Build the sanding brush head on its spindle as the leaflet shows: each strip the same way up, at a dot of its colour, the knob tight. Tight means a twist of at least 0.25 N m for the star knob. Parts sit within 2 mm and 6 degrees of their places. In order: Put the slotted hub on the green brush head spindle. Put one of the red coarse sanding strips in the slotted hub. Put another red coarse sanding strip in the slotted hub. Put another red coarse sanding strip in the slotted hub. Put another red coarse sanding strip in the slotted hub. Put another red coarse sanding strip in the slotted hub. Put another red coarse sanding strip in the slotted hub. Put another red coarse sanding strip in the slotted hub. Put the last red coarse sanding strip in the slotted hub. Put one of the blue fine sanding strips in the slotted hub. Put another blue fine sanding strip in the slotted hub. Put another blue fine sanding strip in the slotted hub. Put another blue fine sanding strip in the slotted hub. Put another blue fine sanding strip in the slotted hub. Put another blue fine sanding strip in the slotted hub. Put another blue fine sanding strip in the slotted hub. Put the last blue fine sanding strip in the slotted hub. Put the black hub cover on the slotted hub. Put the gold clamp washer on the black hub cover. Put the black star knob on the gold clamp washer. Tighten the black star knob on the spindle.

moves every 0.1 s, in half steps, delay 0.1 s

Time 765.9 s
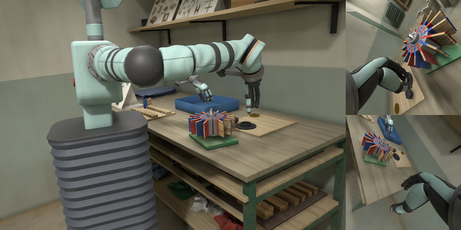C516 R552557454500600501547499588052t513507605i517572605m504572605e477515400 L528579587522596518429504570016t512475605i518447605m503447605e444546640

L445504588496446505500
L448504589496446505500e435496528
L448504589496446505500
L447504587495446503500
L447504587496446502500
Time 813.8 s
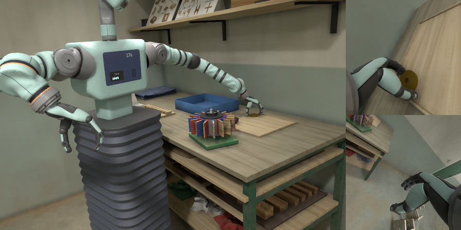C516 R438557394500600500600500505052t513507605i517572605m504572605e354515429 L603615628500600500400500498056t512497605i517428605m504427605e519533641

Lt500497500m500505500
Lt500495500i500505500m500505500
Lt500494500m500505500
Lt501500500i501500500m500505500
Lt500496500i500502500m500501500
Lt500490500i500506500m500502500
Lt500483499i500510499m500504499
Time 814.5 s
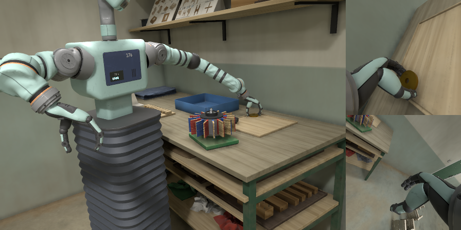C516 R438557394500600500600500505052t513507605i517572605m504572605e354515429 L603615628500600500400500498049t513493604i518431605m504432605e519532641

Lt501482498i500511498m500505499
Li500512498m500507499
Lt501483498
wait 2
L498496500
L498494500
L498492502
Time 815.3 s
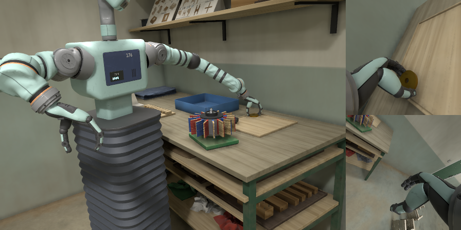C516 R438557394500600500600500505052t513507605i517572605m504572605e354515429 L603615628500600500400500498047t513492605i518432605m503432605e519532641

L498488502
L496486500
L496486500
hold
L498492500
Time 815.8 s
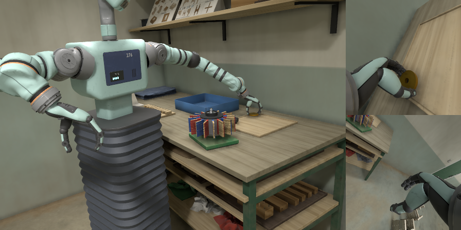C516 R438557394500600500600500505052t513507605i517572605m504572605e354515429 L603613628500600500400500498047t513492605i518432605m503432605e519531642

hold
hold
L498484502
L498470500
L494450496500502500500
